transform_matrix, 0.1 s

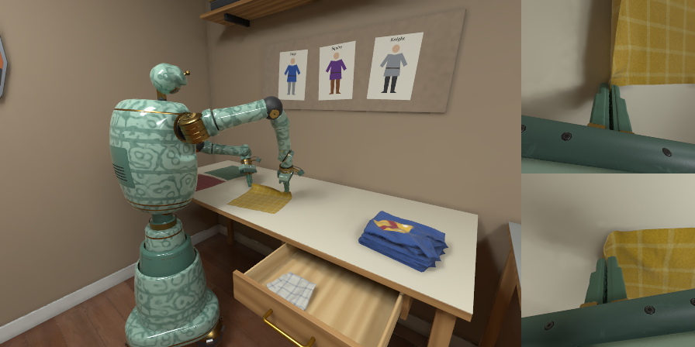R 522 -367 853, 26 13 -96, -91 -30 -29, 2. L 504 -113 828, -24 -44 -87, -96 -1 27, 2. Base. Camera -508 -1090 1320, 72 63 -29, 66 -75 -1
right matrix: 0.326 -0.909 0.260 0.522 -0.944 -0.302 0.129 -0.367 -0.038 -0.288 -0.957 0.853; gripper: 0.002
left matrix: 0.124 -0.963 -0.239 0.504 -0.900 -0.007 -0.436 -0.113 0.419 0.269 -0.868 0.828; gripper: 0.002
base: 0.000 0.000 0.000

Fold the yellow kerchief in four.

right matrix: 0.319 -0.886 0.338 0.544 -0.947 -0.309 0.083 -0.367 0.031 -0.346 -0.938 0.849
left matrix: 0.180 -0.961 -0.212 0.511 -0.890 -0.067 -0.451 -0.113 0.419 0.270 -0.867 0.827; gripper: 0.000
